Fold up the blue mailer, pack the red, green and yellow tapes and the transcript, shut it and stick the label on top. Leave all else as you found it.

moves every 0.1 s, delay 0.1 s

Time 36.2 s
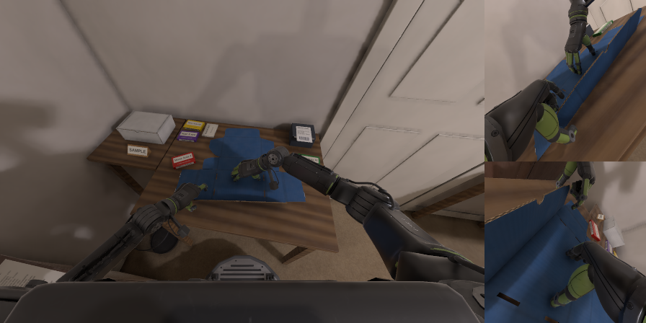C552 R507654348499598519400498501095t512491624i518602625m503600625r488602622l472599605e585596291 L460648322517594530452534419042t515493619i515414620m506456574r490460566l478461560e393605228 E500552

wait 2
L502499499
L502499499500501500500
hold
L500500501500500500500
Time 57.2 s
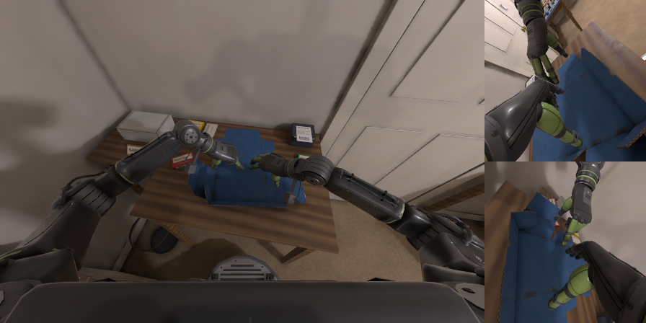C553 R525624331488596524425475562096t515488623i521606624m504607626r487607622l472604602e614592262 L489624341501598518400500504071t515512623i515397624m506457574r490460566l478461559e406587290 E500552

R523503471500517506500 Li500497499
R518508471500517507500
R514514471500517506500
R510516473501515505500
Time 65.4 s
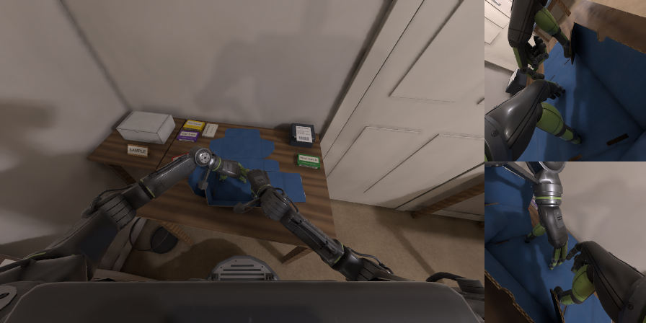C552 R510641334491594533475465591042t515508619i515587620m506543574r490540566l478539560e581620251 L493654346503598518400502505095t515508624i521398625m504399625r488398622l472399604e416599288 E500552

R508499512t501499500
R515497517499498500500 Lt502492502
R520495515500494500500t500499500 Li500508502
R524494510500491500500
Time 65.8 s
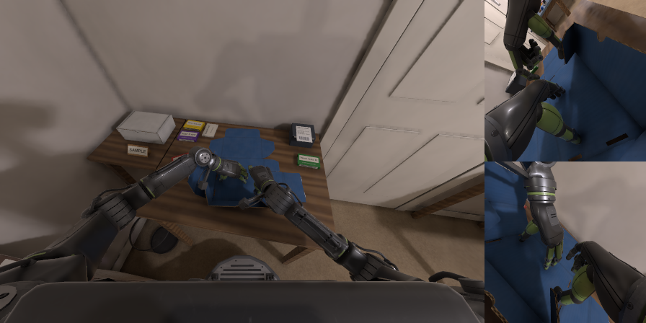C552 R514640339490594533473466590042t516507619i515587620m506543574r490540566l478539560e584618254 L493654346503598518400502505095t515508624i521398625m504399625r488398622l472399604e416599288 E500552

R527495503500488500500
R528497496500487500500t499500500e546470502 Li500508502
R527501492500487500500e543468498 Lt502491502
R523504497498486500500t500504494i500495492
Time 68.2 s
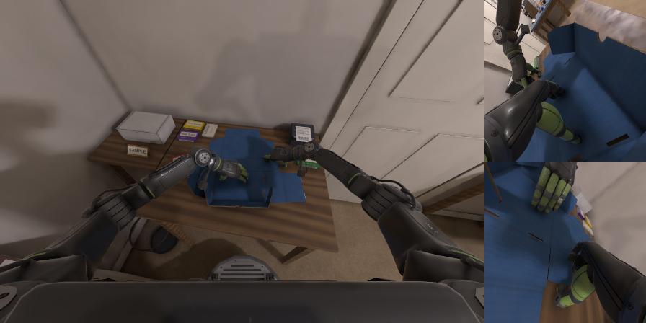C552 R540657372488597522407481532032t515514608i516579608m506543574r490540566l478539559e592591290 L493654346504598518400503506094t515508624i521399625m504399625r488398622l472399604e416599288 E500552

Li500511502
Rt501502500 Lt502487502
R495500500501499502500
R496496500503498508500t501503500
R498493500505498514500 Li499511503
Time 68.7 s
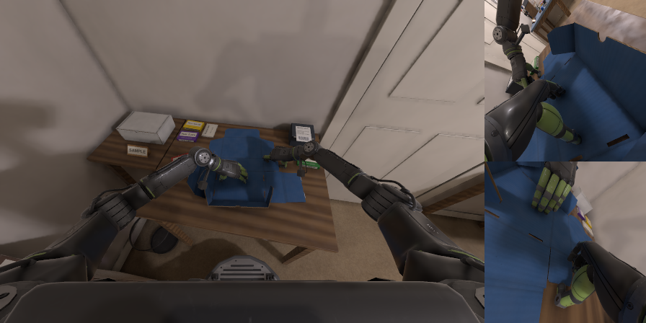C552 R540657372486596523407479531033t515513608i516579608m506543574r490540566l478539559e592593289 L492654346503598518400503505095t515508624i521399625m504399625r488398622l472399604e415599288 E500552

R498489500506497517500
R498487499506497517500t501504498 L497514498t502486503
R495486500504499511500
R492486500t502504498e505498499 Li500511502
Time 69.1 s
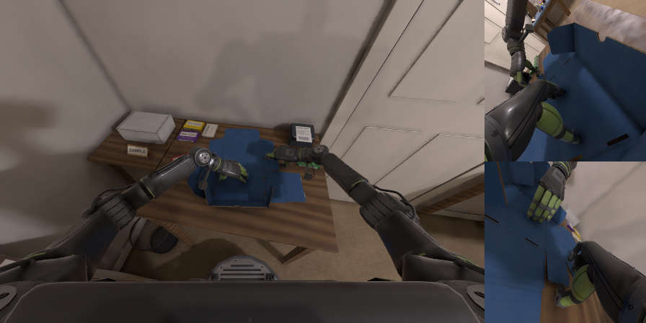C552 R540653371466589529413458526032t515513609i516579608m506543574r490540566l478539559e592597285 L492654346503598518400502505094t515508624i520399626m504399625r488398622l472399604e415599288 E500552

R488482500t502504498
R484480500
R479481500 Li501511502
R475483501
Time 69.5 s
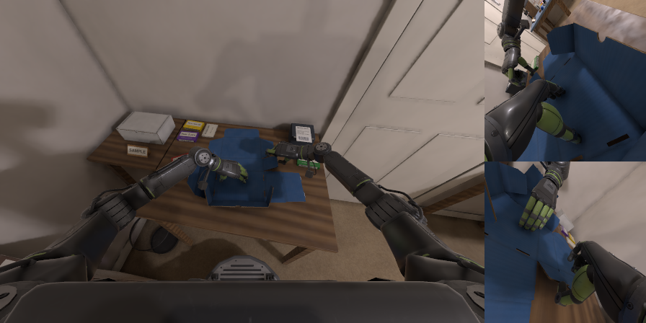C552 R537644372463588531414455525029t515517606i516579608m506543574r490540566l478539559e595594285 L492654346503598518400502505093t515507624i520399626m504399625r488398622l472399604e415599288 E500552

R471487501t502500500
R468492501t502499501 Li501511502
R468499501t502498501
R469504501t501497502 Lt502488502
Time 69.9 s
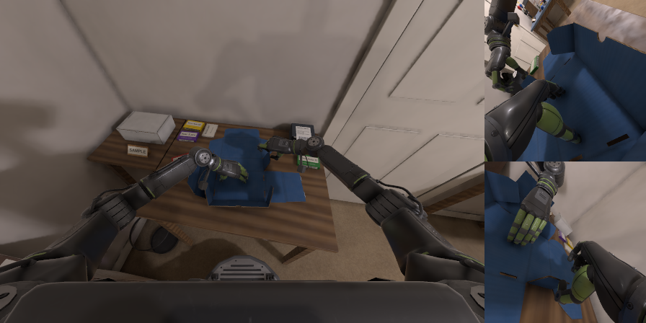C552 R527638372463588531414455525027t516519606i516579608m506543574r490540566l478539559e594593287 L493654346503598518400502505093t515507624i520399625m504399625r488398622l472399604e416599288 E500552

R472510501t501495502e485504507
R475512501t500495501e485504507
R477513501t500497501 Li501512502
R479515501t499498500
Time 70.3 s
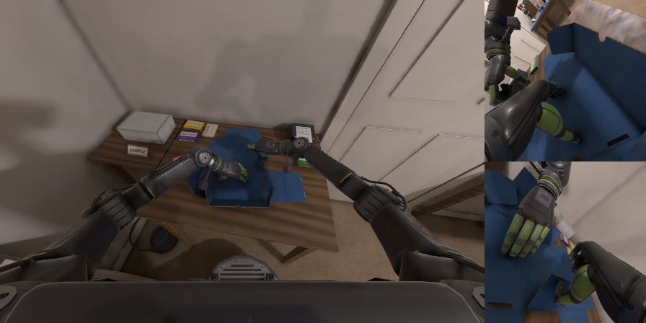C552 R515641372463588530414455525031t517515608i516579608m506543574r490540566l478539559e588594290 L493654346503598518400502505093t515507624i521398625m504399625r488398622l472399604e416599288 E500552

R483515500
R488514501t499500500 Lt502488502
R492512501 Li501512503
R495508500t499501500
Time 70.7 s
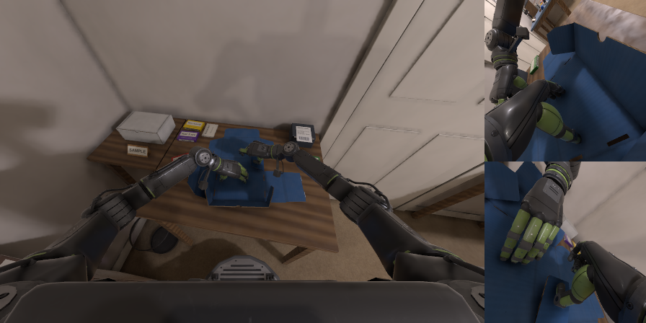C552 R507648373463588530414455525033t516513608i516579608m506543574r490540566l478539559e579598291 L493654346503598518400502505094t515507624i521398625m504399625r488398622l472399604e416599288 E500552

R504496500 Li501513503
R512484500t500501500 Lt502489502
R524478500
R533480499t500501500
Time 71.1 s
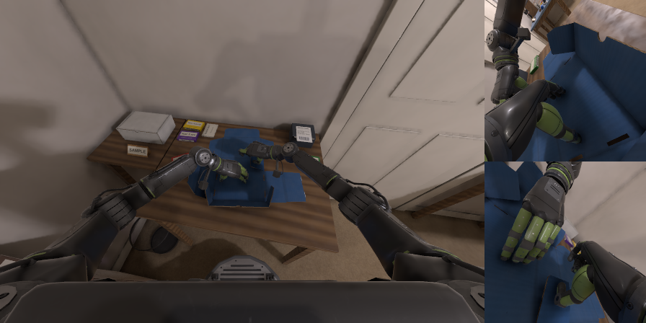C552 R510645373463588530414455525031t515515608i516579608m506543574r490540566l478539559e585596290 L493654346503598518400502505093t515507624i521399625m504399625r488398622l472399604e416599288 E500552

R539488499
R540497498498499500500t499498503i499503504e521493493
R539495497493500497500
R538489497488501493500t500498503
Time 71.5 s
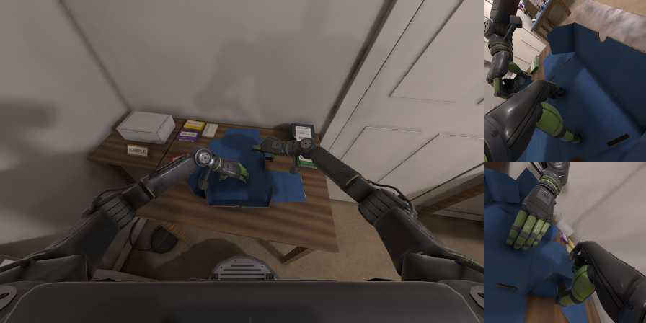C552 R527640372463589528414456526033t515514609i515581610m506543574r490540566l478539559e595592287 L493654346503598518400502505094t515507624i521399626m504399625r488398622l472399604e416599288 E500552

R535489494486500492500
R533493490486500492500
R533501482490500493500
R533507474496500494500
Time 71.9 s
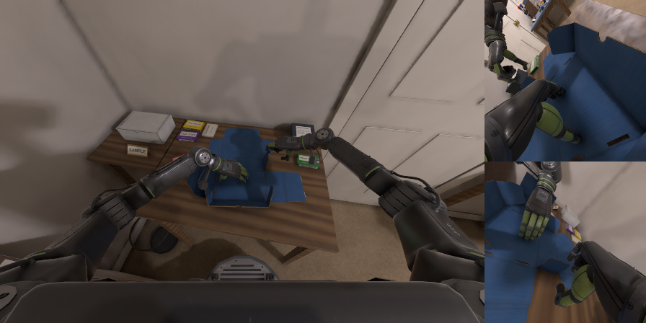C552 R541637368473596512410471533035t515513611i515582612m506543574r490540566l478539559e601585288 L493654346503598518400502505093t515507624i521399626m504399625r488398622l472399604e416598288 E500552

R532513469498500495500e528494475 Lt501489502
R529514469498500496500
R528515468498500495500
R527518469498500495500
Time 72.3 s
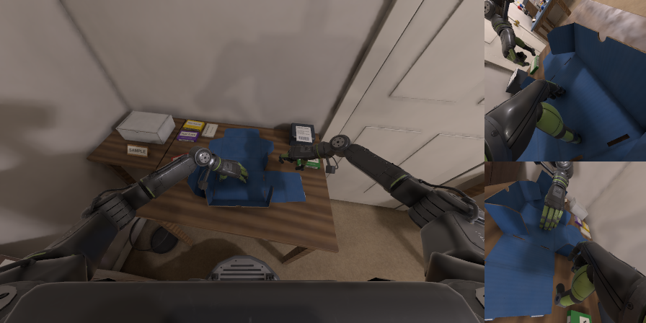C552 R555642355481598507408479535035t515513611i515582612m506543574r490540566l478539559e612582278 L493654346503598518400502505094t515508624i521399626m504399625r488398622l472399604e416598288 E500552

R520525475498500496500
R512531484
R504526492499500499500 Li501512502
R498516498
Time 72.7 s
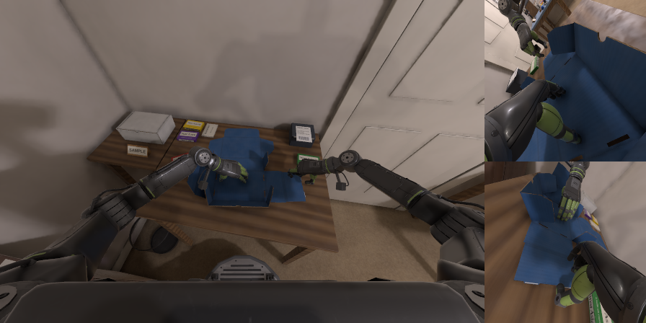C552 R565654343486599505408485535035t515513611i515582612m506543574r490540566l478539559e616584270 L493654346503598518400502505094t515508624i521399626m504399625r488398622l472399604e415599288 E500552

R494507501
R493502501 Lt501489502
R491502501
R490502501
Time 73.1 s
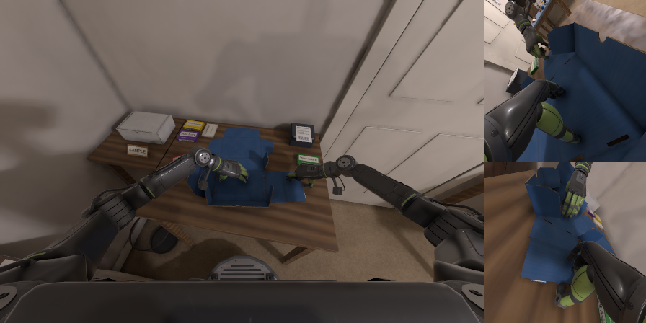C552 R563656344487599505407486535035t515512611i515582612m506543574r490540566l478539559e615585270 L493654346503598518400502505094t515508624i521399625m504399625r488398622l472399604e416599288 E500552

Lt501490502
hold
R495502500
hold
Rt502503500 Li502511502
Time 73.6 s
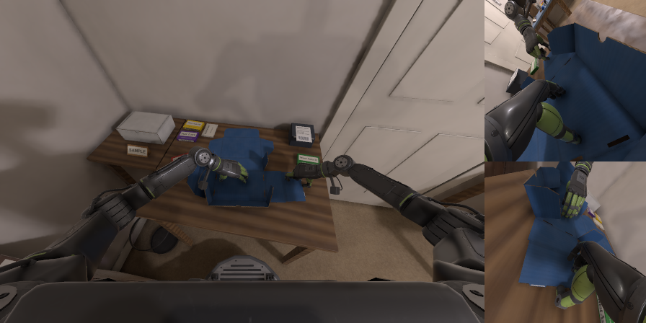C552 R562656344487599505407486535037t514511611i515582612m506543574r490540566l478539559e615585271 L493654346504598518400503505094t515508624i521400625m504399625r488398622l472399604e415599288 E500552

R495500501499499499500
R494498501498499496500
R492496501496500491500t502503500e499489512 Lt502490502
R491496501494500487500t502504499
